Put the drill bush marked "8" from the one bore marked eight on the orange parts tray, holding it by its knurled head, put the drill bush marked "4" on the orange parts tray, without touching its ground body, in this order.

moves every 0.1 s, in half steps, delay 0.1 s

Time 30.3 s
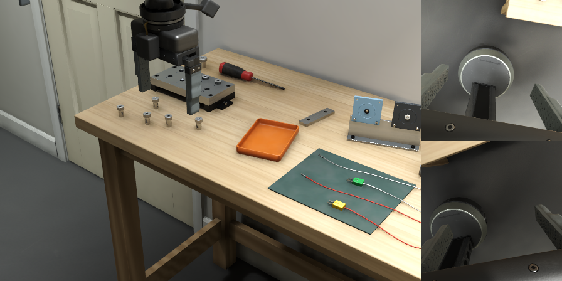C531 R479613464500600500571500430110e461516411 L390595548500600500571500430110e335498567

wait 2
R502498499502498499500
R504494500504496500500
R509490499508494498500
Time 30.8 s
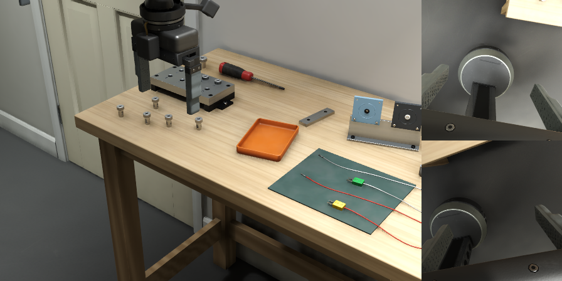C531 R479613464500600500572500430110e461516411 L390595548500600500571500430110e335498567

R513488499511494496500
R517486497516490495500
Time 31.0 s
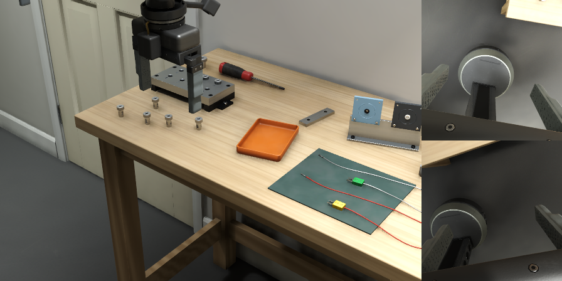C531 R480612464500600503573501432110e460516409 L390595548500600500571500430110e335498567

R520482498518488494500
R522478499521484492500
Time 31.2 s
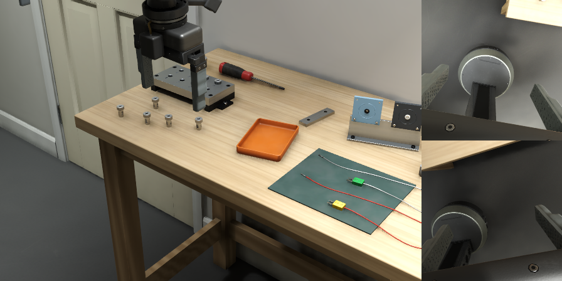C531 R481611464502600507575503434110e460517405 L390595548500600500571500430110e335498567

R525474499524482490500
R526472501528480488500
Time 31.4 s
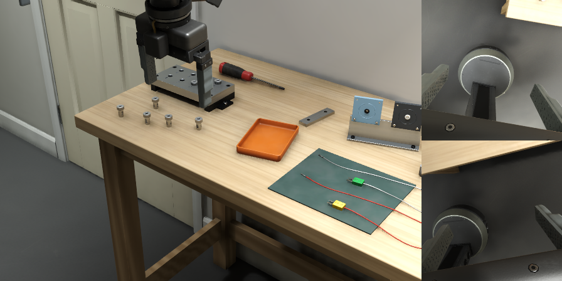C531 R483609464504599514578506438110e459518400 L390595548500600500571500430110e335498567

R529470502530478485500
R528468504533478481500
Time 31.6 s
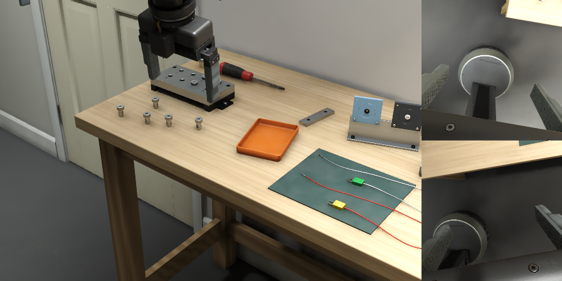C531 R486606464506597523582508444110e458521392 L390595548500600500571500430110e335498567

R529468506535476477500e481556421
R528466509536474474500e480564422
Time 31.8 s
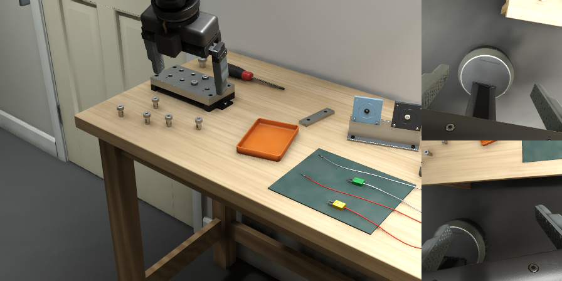C531 R489603464509593534587509452110e456525385 L390595548500600500571500430110e335498567

R530464512537474472500e482576429
R530466515538478471500e483592436
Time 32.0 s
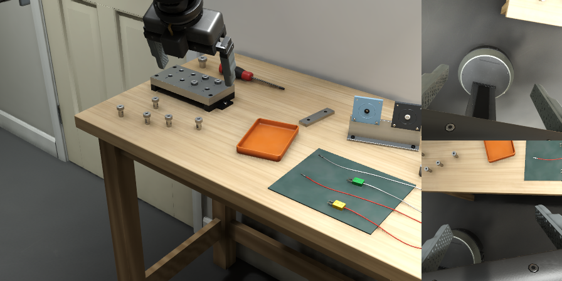C531 R491600465513588546592507460110e454531377 L390595548500600500571500430110e335498567

R528474516539482475500e485600446
R525486515537488481500e487610459
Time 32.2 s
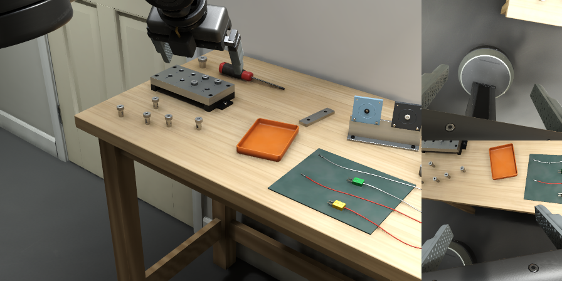C531 R494596466517579558595502469110e453540371 L390595548500600500571500430110e335498567

R522502517533494490500
R515520521529500502500e500608493 Le500498500
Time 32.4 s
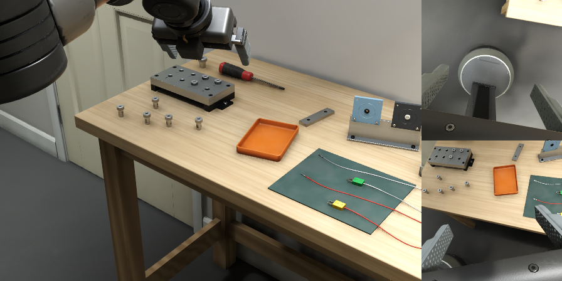C531 R497595467520570569596499473110e451550366 L390595548500600500571500430110e335498567

R509540527525504515500e504602507
R502554538521506527500e511592523
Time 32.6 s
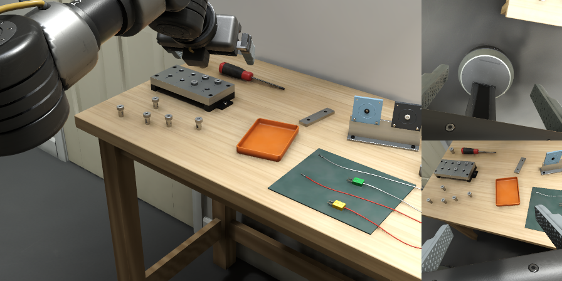C531 R499596469519563576597501474110e451560365 L390594548500600500571500430110e335498567

R490566550518506536500e518592538
R480570565515504542500e523582551
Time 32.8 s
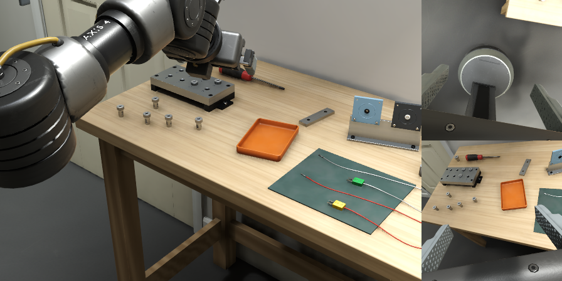C531 R499601472516558580596511473110e452570367 L390595548500600500571500430110e335498567

R469570578512500544500e525576562
R461562592509496543500e530564575
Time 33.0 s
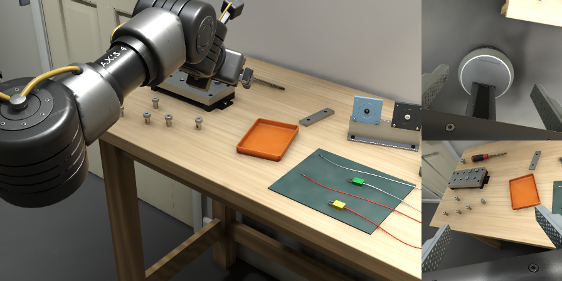C531 R497608478509556583593525472110e454578371 L390595548500600500571500430110e335498567

R452552604505492541500e534552587
R443542612501488537500e535540595 L498500501
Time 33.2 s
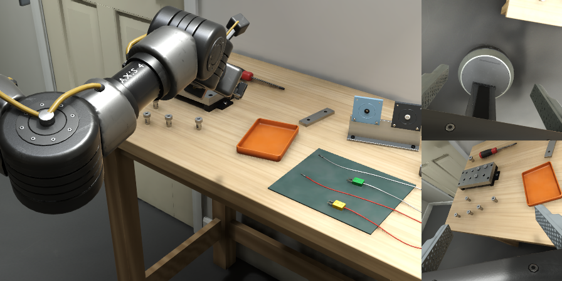C531 R494614487500553585588540475110e457585378 L390595548500600500571500430110e335498567

R435532619497484534500e536528606
R431524619494482529500e537510611
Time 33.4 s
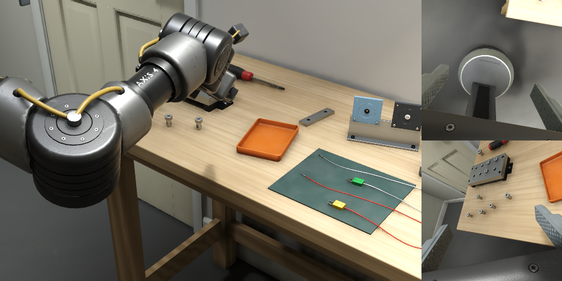C531 R489619498490552585583551478110e460589388 L390595548500600500571500430110e335498567

R427516617490480527500e534496614
R425508613487480521500e532482618
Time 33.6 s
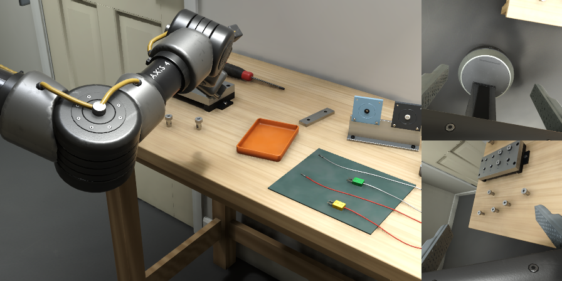C531 R482621509479552583578560482110e464591398 L390595548500600500571500430110e335498567

R426500603481480516500e528466620
R431498591478482510500e525454618
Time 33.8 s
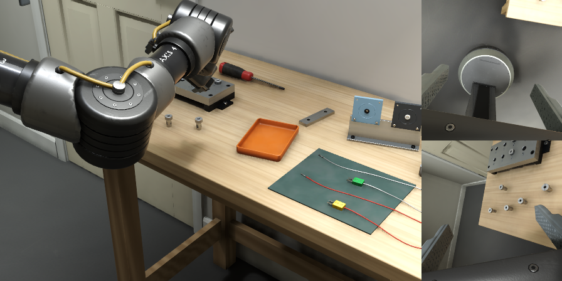C531 R475623521469553579574565485110e467589410 L390595548500600500571500430110e335498567

R436496581475482505500e518442614
R443498568470484501500e512430611
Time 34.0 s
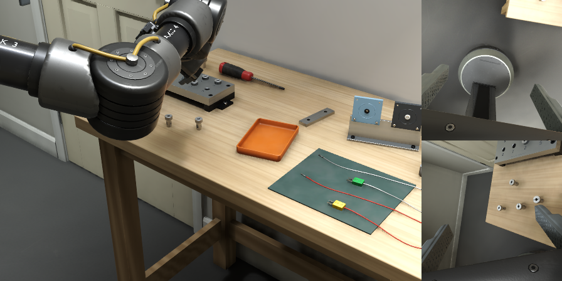C531 R468622530462557573573567485110e470585422 L390595548499600500571500430110e335497567

R453496555467488496500e506420605
R466496541465492492500e497414594
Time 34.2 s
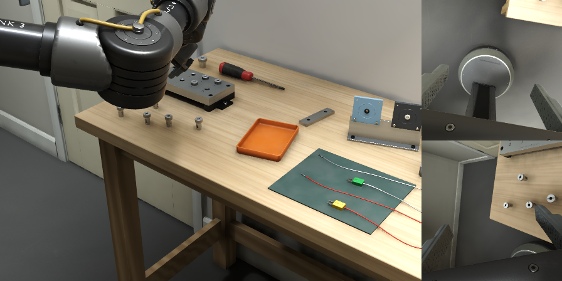C531 R462622537458563565573566484110e471579432 L390595548499600500571500430110e335498567

R481494527463496489500e492408590
R496490516464500486500e486404580
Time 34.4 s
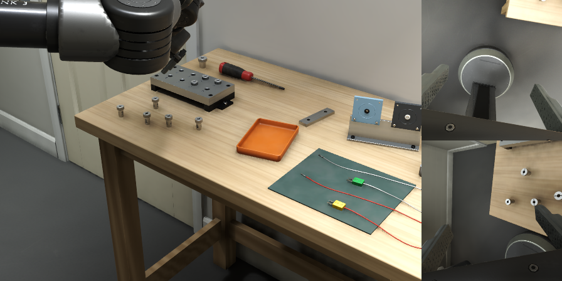C531 R459622541457571556575563478110e471571442 L390595548499600500571500430110e335497567

R508488507464504482500e481404571
R521482500466508478500e474410566
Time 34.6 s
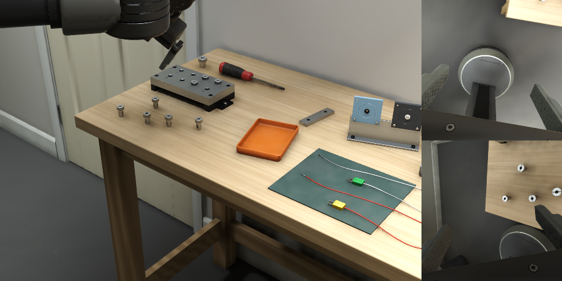C531 R458621543460579547578556472110e470562450 L390595548499600500571500430110e335498567

R530478492468510477500e472416556
R536476486469512479500e470420548
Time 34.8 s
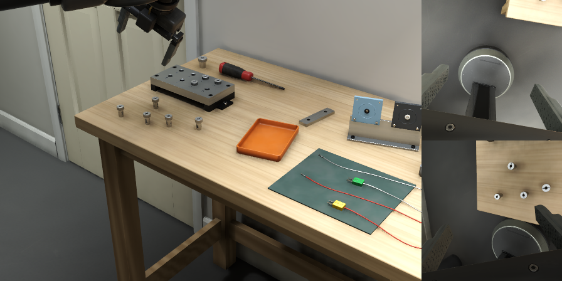C531 R460620543467586538580547464110e468553456 L390595548499600500571500430110e335498567

R538480478472514479500e470428540
R538482471472516479500e473440532
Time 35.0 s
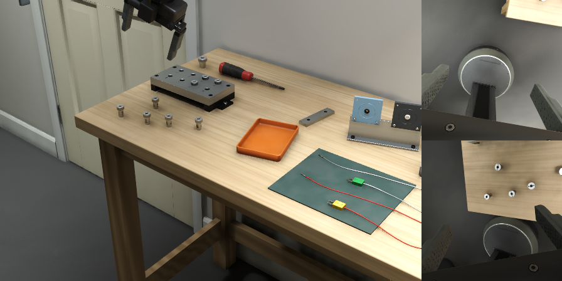C531 R463618542474592530582537456110e465545461 L390595548500600500571500430110e335498567

R537488464473518481500e474448527
R535492461474518483500e475456524
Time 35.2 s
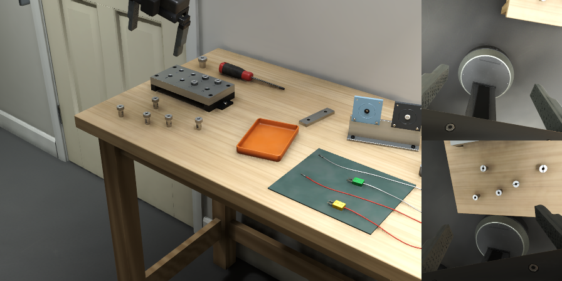C531 R467616540482596523581527449110e462539464 L390595548500600500571500430110e335498567

R532494460478518485500e478462522
R527494463479516487500e481472518
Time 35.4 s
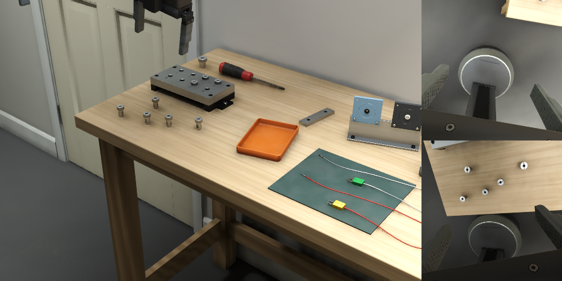C531 R471615536489598515579518442110e460535466 L390595548499600500571500430110e335498567

R524496465482514489500e485478514
R520496470485512490500e488484512
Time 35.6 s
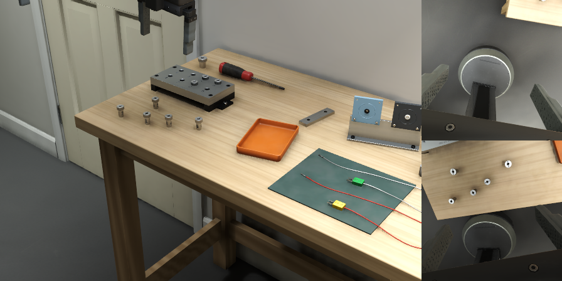C531 R473614532494599509576510436110e458532468 L390595548500600500571500430110e335498567

R516496477489510493500e491486508
R512496484493508495500
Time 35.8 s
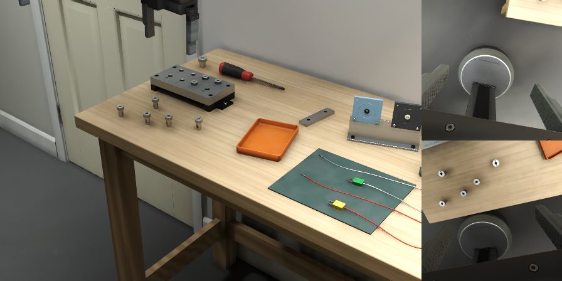C531 R475614529497600504574505433110e457530469 L390595548500600500571500430110e335498567

R507498489495504496500
hold
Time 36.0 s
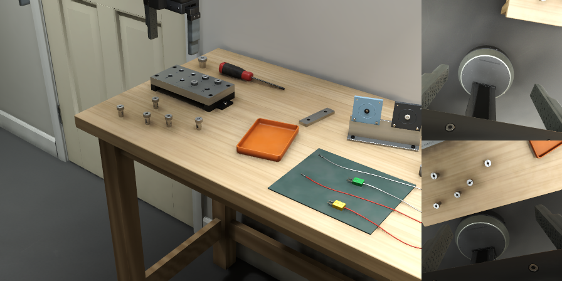C531 R477614527499600501572501431110e456529470 L390595548500600500571500430110e335497567

hold
hold
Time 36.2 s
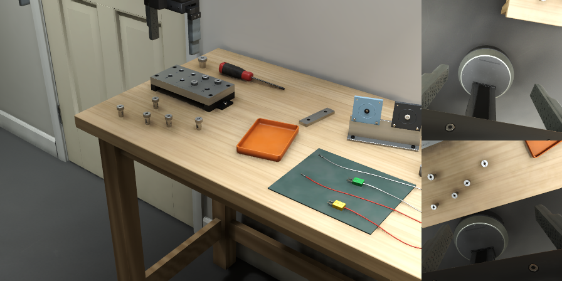C531 R477614527500600500571500430110e456529470 L390595548500600500571500430110e335497567

R498504501 L500504500
R498516501e498514501 L500514500e500516500
R500532500e498532501 L500532500e500534500
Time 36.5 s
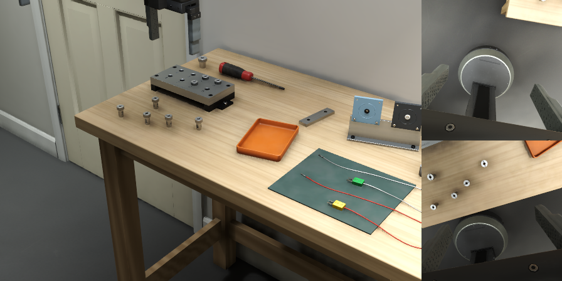C531 R477614527500600500571500430110e456529470 L390595548500600500571500430110e335498567

R500548500e500548500 L500548500e500548500
R500558500e503554501 L500558500e504554502
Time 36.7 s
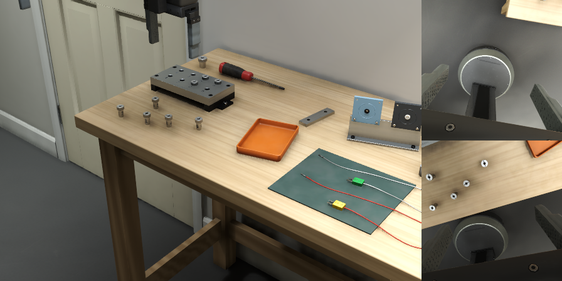C531 R477617527500600500572500430110e456531470 L390598548500600500571500430110e335500567

R500558500e503554501 L500556500e504552502
R502548499e500548500 L500550500e501548502
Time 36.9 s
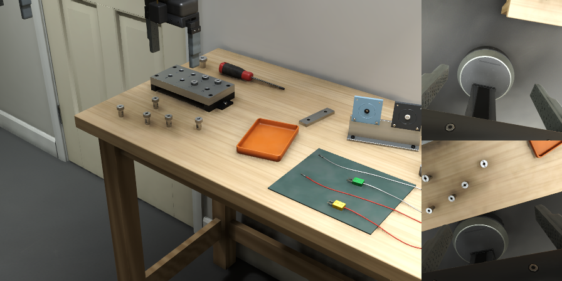C531 R477622527500600500572500430110e456537470 L390603548500600500571500430110e336506568

R500544500e500546500 L500544500e500546500
R499542498e500544500 L497544499e500544500
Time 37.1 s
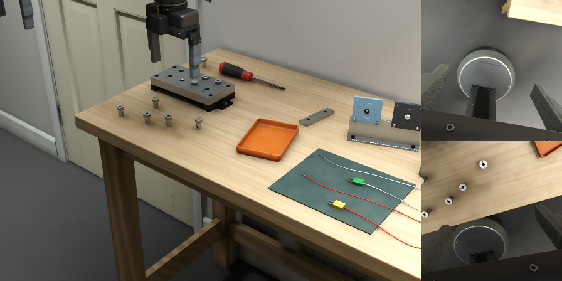C531 R477628527500600500572500430110e456542470 L390608548499600500571500430110e336511568

R497542499e500544500 L498542501e497542499
R500542500e498544501 L500542500e497542499
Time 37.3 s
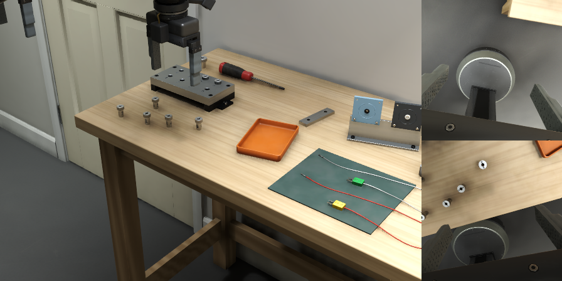C531 R477632527500600500572500430110e456546470 L390613548500600500571500430110e336515568

R500536500e497540502 L500536500e496542498
R500522500e496528500 L500522500e495528496
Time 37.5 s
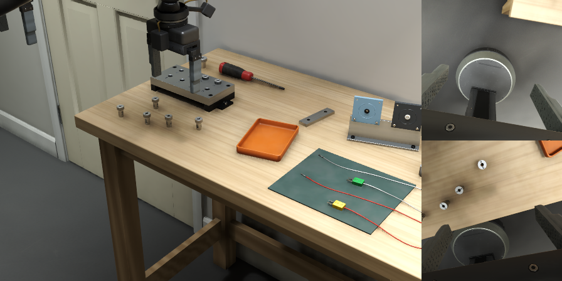C531 R477636527500600500572500430110e456550470 L390617548500600500571500430110e336519568

Le496512498
hold
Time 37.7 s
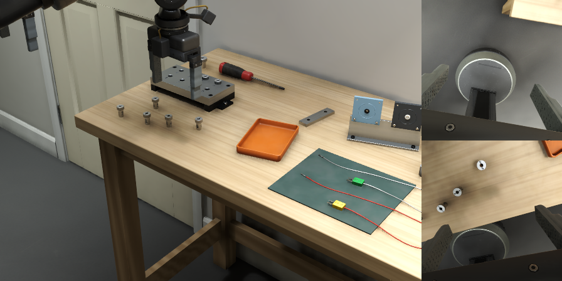C531 R477639527500600500572500430110e456554470 L390620548500600500571500430110e335523567

hold
hold
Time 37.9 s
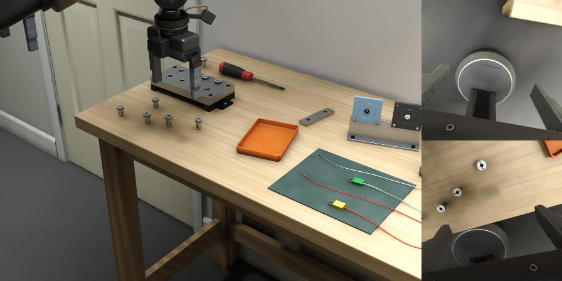C531 R477638527500600500572500430110e456553470 L390619548500600500571500430110e335523567

hold
R505502516507498496460
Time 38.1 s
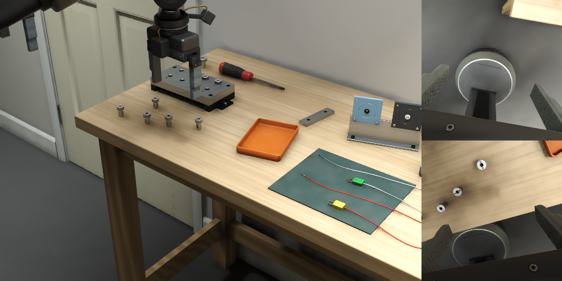C531 R477639527500600500572500430110e456553470 L390619548500600500571500430110e335523567

R510504533515496489460
R515508554520496483460
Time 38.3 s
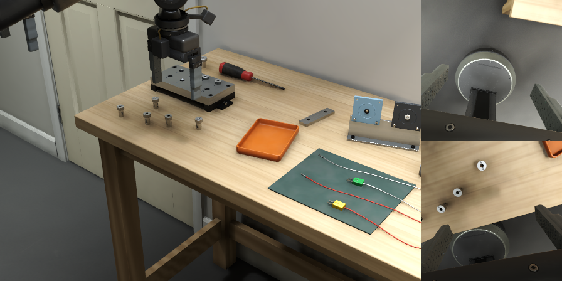C531 R477639528501600501572500430110e456554470 L390620548500600500571500430110e335523567

R518510571520494483460
R519510588520494483460
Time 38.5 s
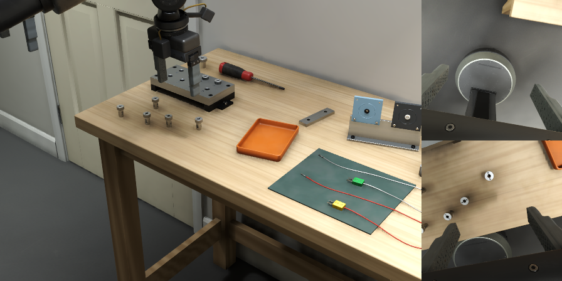C531 R479639532506600508573501431083e457555469 L390619548500600500571500430110e335523567

R523512602520494483465
R526514612521494481500
